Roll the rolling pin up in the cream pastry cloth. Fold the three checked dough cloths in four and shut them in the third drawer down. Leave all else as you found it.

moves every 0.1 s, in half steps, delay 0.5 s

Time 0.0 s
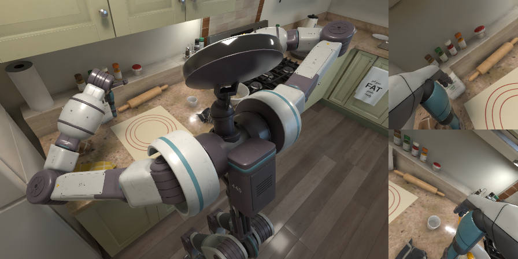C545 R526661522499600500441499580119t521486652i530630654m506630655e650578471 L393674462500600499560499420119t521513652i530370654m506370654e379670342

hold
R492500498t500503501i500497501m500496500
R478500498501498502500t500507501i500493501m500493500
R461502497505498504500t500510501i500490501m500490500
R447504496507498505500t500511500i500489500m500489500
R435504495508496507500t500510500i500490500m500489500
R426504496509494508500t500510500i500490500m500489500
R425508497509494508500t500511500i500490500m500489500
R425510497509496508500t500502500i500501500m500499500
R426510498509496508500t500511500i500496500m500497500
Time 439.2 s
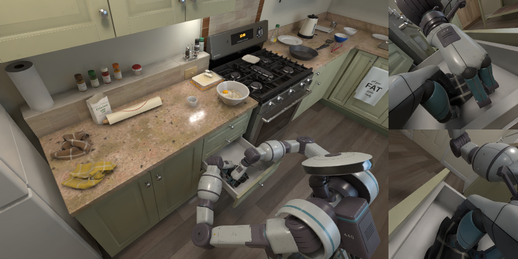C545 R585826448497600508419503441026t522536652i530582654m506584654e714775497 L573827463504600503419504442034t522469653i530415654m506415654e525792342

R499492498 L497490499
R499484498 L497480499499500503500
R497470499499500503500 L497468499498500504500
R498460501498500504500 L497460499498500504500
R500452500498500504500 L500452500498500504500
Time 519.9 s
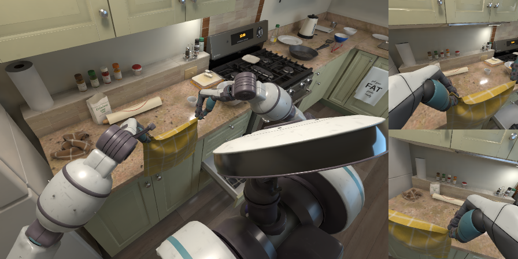C545 R510652427465592485443492582000t519549654i530562655m506562655e641666427 L457652386535588533556508418000t523445652i532432656m506442654e392665267

R496502505 L496500505
R491502512 L493502511
R486504520 L486504520
R482504524 L482504524
R479506528 L479506528
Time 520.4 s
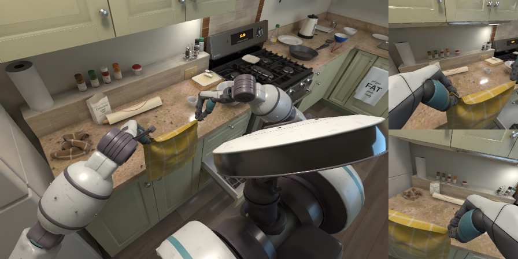C545 R510652427465592485443492582000t519549654i530562655m506562655e642667427 L457653386535588532556508418000t523445652i532432656m506442654e392666267

R477506529 L478506531
R477508532 L475508533
R477506532 L474506531
R477508532 L476508530
R477508532 L477508532
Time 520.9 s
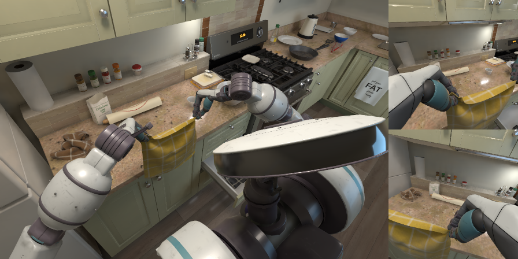C545 R506653432465592485443492582000t519549654i530562655m506562655e638668428 L453654391535588532556507418000t523445652i532432656m506442654e392667269

R477510532 L477508532
R477510532 L477508532
R478510531 L476510530
R478508531 L478510531e501500511
R477508532 L478510531
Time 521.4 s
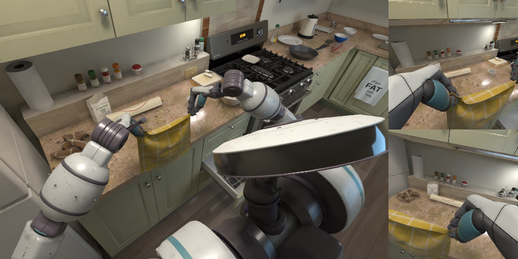C545 R500655440465593484443492582000t519549654i530562655m506562655e632671430 L447656399535588532556507418000t523445652i532432656m506442654e393668272

R477510532 L477510532
R477514532 L476512530
R478512531 L476512530
R478512531 L477512529
R478512531 L478512531
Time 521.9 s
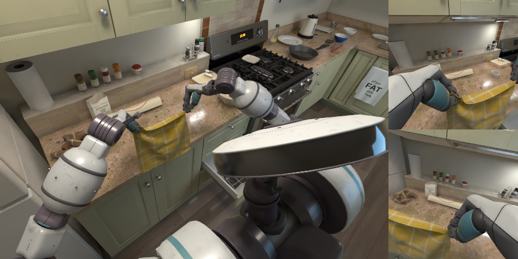C545 R494658448465593485443492582000t519549654i530562655m506562655e626673431 L441659407535588532556507418000t523445652i532432656m506442654e394669276

R477514529 L477512532
R478514531 L477514532
R477514532 L477514529
R476514530 L477514529
R477514529 L477514529
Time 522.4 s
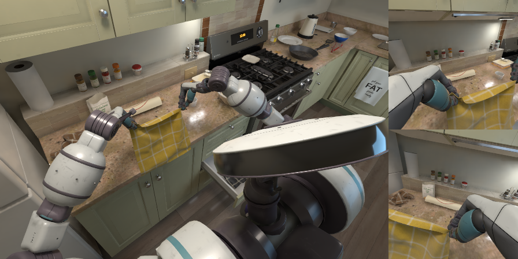C545 R488661456465593484443492582000t519549654i530562655m506562655e620675432 L435662415535588532556507418000t523445652i532432656m506442654e395670280

R480514530 L477514529
R479514528 L477514529
R477516529 L478514531e502498515
R478516531 L480516530
R478516531 L477516529
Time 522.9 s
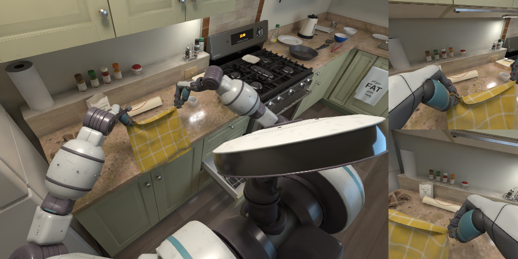C545 R483664463466593484443493582000t519549654i530562655m506562655e615676433 L430665422535588532556507418000t523445652i532432656m506442654e396671283

R479518528 L479518528
R479518528 L479518528
R479518528 L479518528
R477518529 L477518529
R480518530e485500502 L477518529
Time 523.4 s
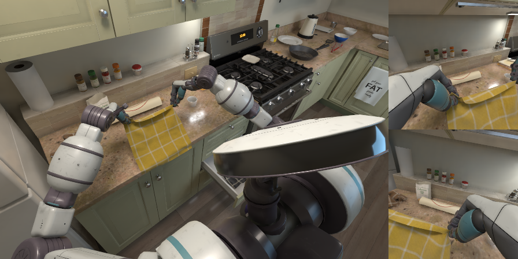C545 R476669472465593484443492582000t519549654i530562655m506562655e608678433 L423670431535588532556507418000t523445652i532432656m506442654e397672289

R480518530e485498502 L479520528
R479520528 L479520528
R478522526 L481520527
R480520525 L480520525
R483516523 L483516523
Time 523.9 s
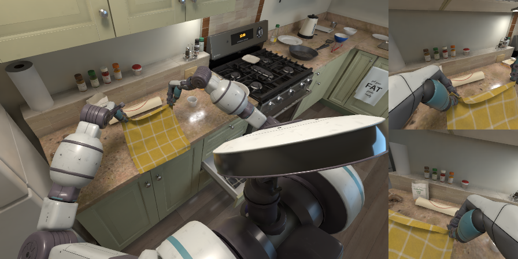C545 R471674479466593484443493582000t519549654i530562655m506562655e603679434 L418675438535588532556507418000t523445652i532432656m506442654e399673293

R489512518 L487514517
R492508514501500502500 L491508512
L494504506
hold
hold
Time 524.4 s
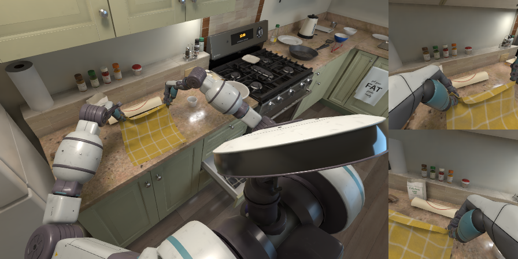C545 R465679486466593484443493582000t519549654i530562655m506562655e597679434 L412680445536588532556507418000t523445652i532432656m506442654e401674298

hold
hold
R503500494 L502500496
R507500489500502500500 L505502493
R511500482 L507502487
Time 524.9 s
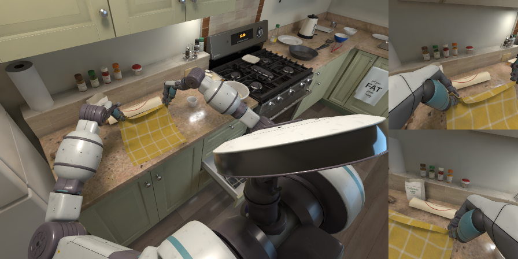C545 R464680488465592485443492582000t519549654i530562655m506562655e596679434 L411681447535588532556508418000t523445652i532432656m506442654e402674299

R514500476501502502500 L508500482501498502500
R515502471 L509502479
R517502470503502501500 L512502477503498501500
R517500470 L512502477
R518504467501502502500 L512504477e493502476
R517502470501502502500 L511506478501500502500e493500476
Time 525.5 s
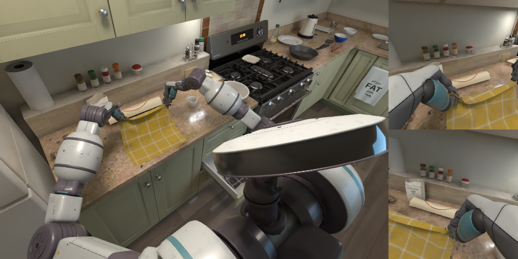C545 R466680486465592485444492582000t519549654i530562655m506562655e598680433 L412681446535588533556508418000t523445652i532432656m506442654e402675298

R515504471 L511506480
R516502472500502500500 L511506480
R516506472500502500500 L511508478502498499500
R515506473503502501500 L511508478503498501500
R515504473503502501500 L512508477
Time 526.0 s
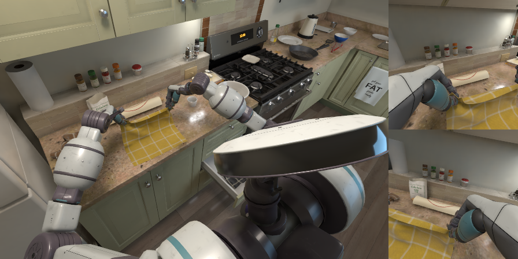C545 R470680478463592488445489583000t519549654i530562655m506562655e605683431 L415682440534588535558510419000t523445652i532432656m506442654e401677292

R515506473503502501500 L512506477502500503500
R515510473504502502500e527504491 L511512478502498503500
R513514474505502504500 L511516478505496504500
R511518475505504504500 L511516480505496504500
R511520475505504504500 L511520478505496504500
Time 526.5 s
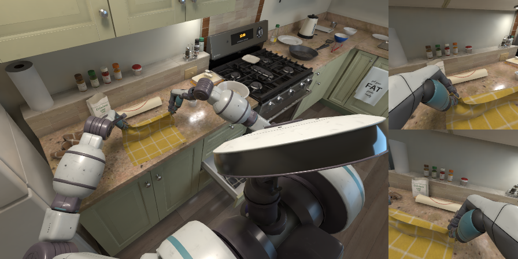C545 R474681470462592490447487584000t519549654i530562655m506562655e612685428 L418684434532587537558512420000t523445652i532432656m506442654e400679285

R511524475505502504500 L511520478505496504500
R512526477505502504500 L512526477503498505500
R511528475505502504500 L513524479504498507500
R512530477506502503500 L513526479505496504500e505512472
R512528477506502503500 L511526480505496504500e507512471
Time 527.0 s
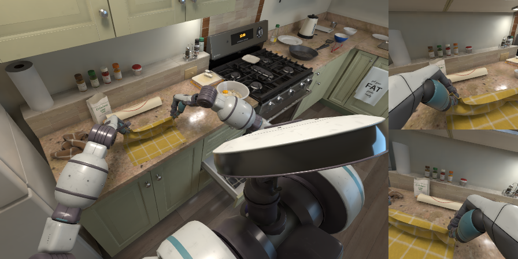C545 R478685464459591495450482585000t519549654i530562655m506562655e619688425 L421687428528587540560517422000t523445652i532432656m506442654e401683278

R513526479505504504500 L511524480503496505500
R513524479505504504500 L511522480504496507500
R513526479506502503500 L514524480506498506500
R513524479506502503500 L514524480505498504500
R513526479505502504500 L514524480503496505500
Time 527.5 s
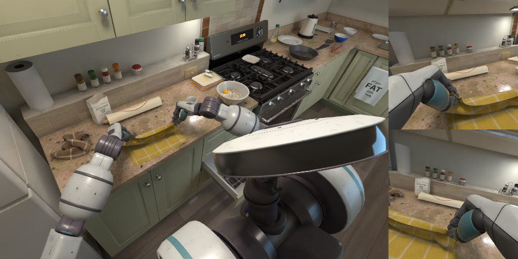C545 R481691458456590501453476585000t519549654i530562655m506562655e626693419 L424693423523586545561523424000t523445652i532432656m506442654e402687270

R513524479505504504500 L514524480504496507500
R512524481504504502500 L512522481504496507500
R511520482504502502500 L511520482505498504500
R508516486504502502500 L507518489504498502500
R507514492 L507514492
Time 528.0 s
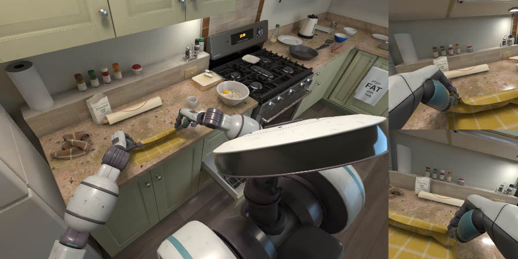C545 R484698453453588506456470584000t519549654i530562655m506562655e632697413 L427699418518586549562529427000t523445653i532432656m506442654e406692263

R502508496503500501500
hold
hold
R500500500
hold
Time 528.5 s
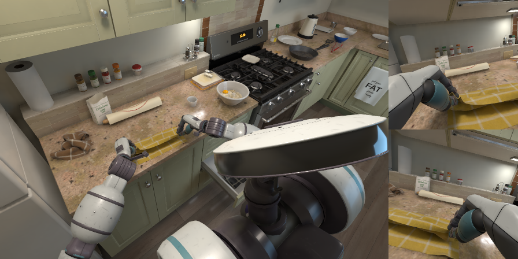C545 R487703448450586511459466584000t519549654i530562655m506562655e636700407 L430704414513584552562534430000t523445653i532432656m506442654e409696259

hold
R499494503e499492510 L498494501
R497488506497500499500 L496488505
R493480511496498498500 L492482509497502499500
R490474515496498498500 L491478512495502496500e483476519
R489470518496498498500 L488474516495502496500
R488470519494498497500 L488470519495502496500
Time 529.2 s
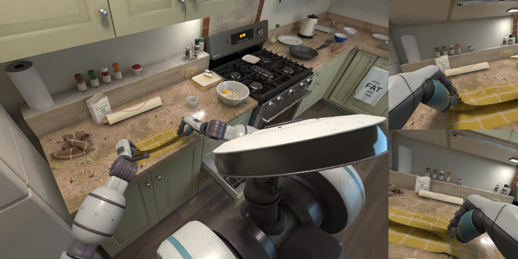C545 R487703448450586511459465584000t519549654i530562655m506562655e636700408 L430705413513584552562534430000t523445653i532432656m506442654e409696258

R486470520494498497500 L488470519495502496500
R485470522495498496500 L488472519497504495500
R485474522495498496500 L486474520497504495500
R485476522496498498500 L484476521497502495500
R484478525496498498500 L486478520495502496500
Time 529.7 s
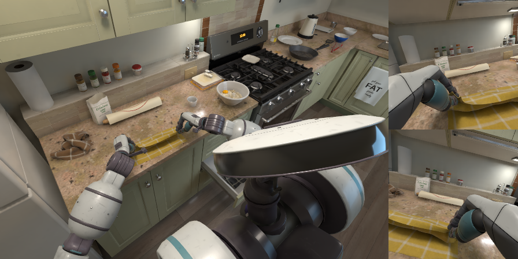C545 R485698451452587508457469584000t519549654i530562655m506562655e632696414 L428699416515585550562531428000t523445653i532432656m506442654e405692264

R484480525495498496500 L486482520495502496500
R484482525494498497500 L485484522495504496500
R482484524495498498500 L483486523495504496500
R482484529496498498500 L483484523496502498500
R482484529495498496500 L483484523496502498500e493480525
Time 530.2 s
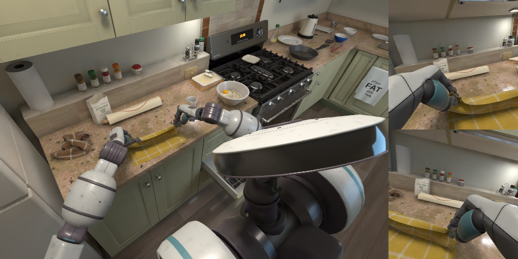C545 R481691457455589503454474585000t519549654i530562655m506562655e625693419 L425693421521586546562525425000t523445653i532432656m506442654e402687270

R482486529495498496500 L483486523495502496500
R480486530496498498500 L483486523497502495500
R480490530496498498500 L483492523495502496500
R481490531496498498500e473484518 L483490526496502498500
R481490531496498498500 L483492526496504498500
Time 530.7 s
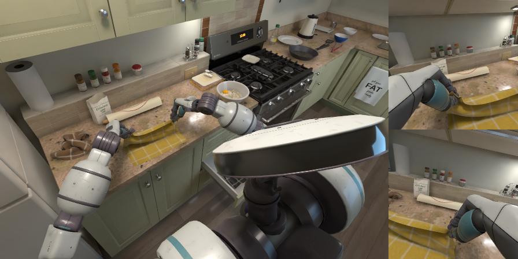C545 R477686464457590498452479585000t519549654i530562655m506562655e617690424 L421689427525587542560520423000t523445652i532432656m506442654e401683277

R484494528496498498500 L485496522496502498500
R487496521496498498500 L487496517
R490496515 L493498511499500498500
R495498507 L495498507
hold
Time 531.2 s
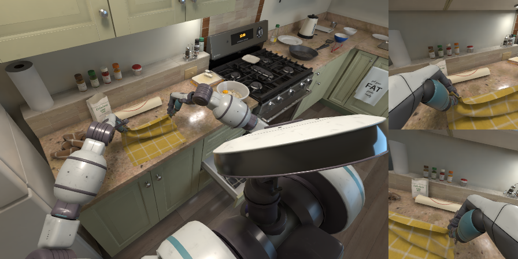C545 R472683471460592493449484585000t519549654i530562655m506562655e609686429 L416686433529588538559515421000t523445652i532432656m506442654e400679284

hold
hold
R502502496 L502504495
R505506493501502502500 L504506491501500502500
R508512486504502502500 L508510486
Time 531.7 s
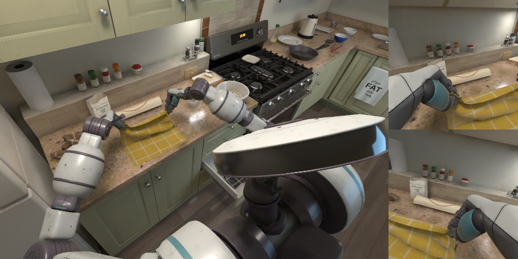C545 R469683475462592491448487584000t519549654i530562655m506562655e606685430 L414685437531588536558513420000t523445652i532432656m506442654e400678287

R512514481504502502500 L512514484504498502500
R513516479504502502500 L512518481505496504500
R514518476504502502500 L514520480
R514520476505502504500 L511520480505498504500e500510472
R514522476505502504500 L513522479505498504500
